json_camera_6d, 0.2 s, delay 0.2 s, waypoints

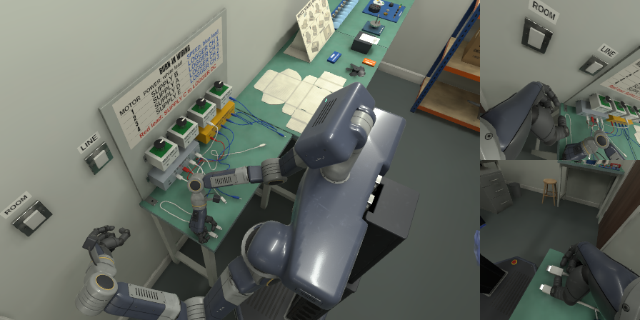R -117 307 1277, 44 63 63, -47 77 -44, 12, tips 18 28 106, 17 65 108, 7 44 74, -10 40 66, -22 39 60. L -345 195 892, 36 -35 86, 93 9 -35, 11, tips 17 -28 106, 17 -66 108, 7 -43 74, -10 -40 66, -21 -39 60. Base. Camera 1216, 2 -59 -81
{"right": {"position": [-0.117, 0.307, 1.277], "rotation": [0.764, 0.102, -0.638, -0.468, 0.767, -0.438], "gripper": 0.012, "thumb": [0.018, 0.028, 0.106], "index": [0.017, 0.065, 0.108], "middle": [0.007, 0.044, 0.074], "ring": [-0.010, 0.040, 0.066], "little": [-0.022, 0.039, 0.060]}, "left": {"position": [-0.345, 0.195, 0.892], "rotation": [-0.048, -0.931, -0.361, 0.932, 0.089, -0.352], "gripper": 0.011, "thumb": [0.017, -0.028, 0.106], "index": [0.017, -0.066, 0.108], "middle": [0.007, -0.043, 0.074], "ring": [-0.010, -0.040, 0.066], "little": [-0.021, -0.039, 0.060]}, "base": [0.000, 0.000, 0.000]}

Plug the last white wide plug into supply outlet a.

{"right": {"position": [-0.116, 0.309, 1.282], "rotation": [0.768, 0.097, -0.633, -0.461, 0.770, -0.441], "gripper": 0.008, "thumb": [0.017, 0.032, 0.106], "index": [0.018, 0.061, 0.107], "middle": [0.007, 0.044, 0.074], "ring": [-0.010, 0.041, 0.065], "little": [-0.021, 0.039, 0.060]}, "left": {"position": [-0.345, 0.195, 0.893], "rotation": [-0.048, -0.931, -0.361, 0.932, 0.088, -0.352], "gripper": 0.012, "thumb": [0.017, -0.028, 0.106], "index": [0.017, -0.066, 0.108], "middle": [0.007, -0.043, 0.074], "ring": [-0.010, -0.040, 0.066], "little": [-0.021, -0.039, 0.060]}, "base": [0.000, -0.001, 0.000]}
